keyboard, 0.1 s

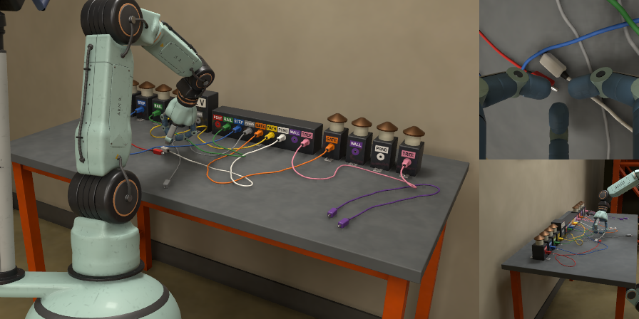R -195 534 1490, -34 89 31, 66 46 -60, 18, tips 0 -16 133, 15 9 133, -15 8 132. Base. Camera 582, 1 37 93, 100 -2 0

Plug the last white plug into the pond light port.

-
